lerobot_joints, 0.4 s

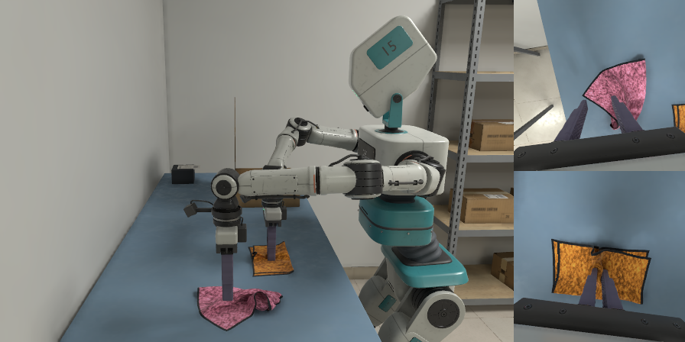R joints 103 -9 -114 70 -69 71 72, 450 93 15, 0 0 -100, 3 -100 0, 11. L joints 105 46 -112 57 -75 86 9, 571 429 83, 0 0 -100, 2 -100 0, 55. Torso joints 303. Base. Camera 527 1413 611, -2 -97 -24, -100 2 0
{"right_j1.pos": 102.6, "right_j2.pos": -8.9, "right_j3.pos": -113.9, "right_j4.pos": 70.5, "right_j5.pos": -68.7, "right_j6.pos": 70.6, "right_j7.pos": 71.6, "right_grip.pos": 9, "left_j1.pos": 104.6, "left_j2.pos": 46.1, "left_j3.pos": -112.4, "left_j4.pos": 56.7, "left_j5.pos": -75.1, "left_j6.pos": 86.0, "left_j7.pos": 9.3, "left_grip.pos": 43, "t1.pos": 303.4, "forward.pos": 0.0, "left.pos": 0.0, "turn_left.pos": 0.0}

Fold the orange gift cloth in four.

{"right_j1.pos": 102.9, "right_j2.pos": -8.8, "right_j3.pos": -113.7, "right_j4.pos": 70.5, "right_j5.pos": -68.5, "right_j6.pos": 70.9, "right_j7.pos": 71.5, "right_grip.pos": 5, "left_j1.pos": 104.6, "left_j2.pos": 46.1, "left_j3.pos": -112.4, "left_j4.pos": 56.7, "left_j5.pos": -75.1, "left_j6.pos": 86.0, "left_j7.pos": 9.3, "left_grip.pos": 43, "t1.pos": 303.6, "forward.pos": 0.0, "left.pos": 0.0, "turn_left.pos": 0.0}
